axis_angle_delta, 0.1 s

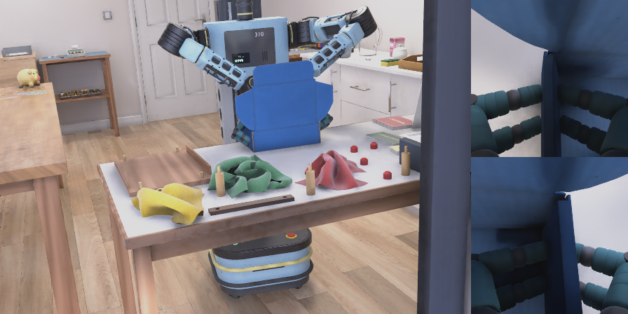R 535 -99 10, 60 -17 -78, -1 -98 21, 4, tips 18 -7 106, 19 14 107, -19 11 106, -19 -10 103. L 529 119 27, 61 -5 -79, 2 -100 8, 6, tips 19 11 107, 19 -11 105, -19 -12 106, -19 16 107. Base. Camera 2247 -413 491, -95 14 -28, 17 98 -7

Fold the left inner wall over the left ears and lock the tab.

right position: 0.0 -0.3 -0.6; rotation: -0.64 -0.59 -0.50 1.2; gripper: 0.0; thumb: 0.0 0.6 -0.4; index: 0.0 -1.4 -1.1; middle: 0.0 -1.1 -0.9; ring: 0.0 0.6 -0.3
left position: 0.2 0.2 -0.5; rotation: 0.99 -0.12 0.00 3.8; gripper: 0.0; thumb: 0.0 -0.7 -0.5; index: 0.0 0.5 -0.3; middle: 0.0 0.8 -0.5; ring: 0.0 -0.6 -0.5
base: 0.0 0.0 0.0
